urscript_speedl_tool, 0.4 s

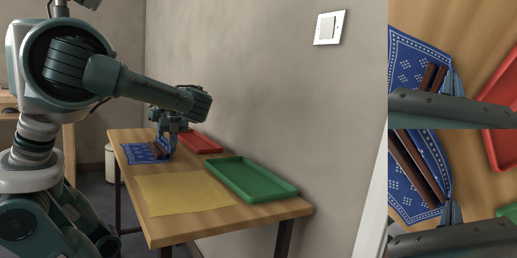R -62 331 990, 1 100 0, 99 -1 16, 2. L -133 332 1165, -1 100 1, 83 0 56, 2. Base. Camera 376, 2 24 97, 100 -7 0

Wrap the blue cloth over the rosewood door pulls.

speedl(in_tool([-0.012, -0.053, -0.001, -0.01, 0.00, -0.64]), a=5) # right
rq_move(246) # right
speedl(in_tool([0.010, -0.052, 0.000, -0.02, 0.00, 0.66]), a=5) # left
rq_move(246) # left
set_base([0.000, 0.000, 0.000])
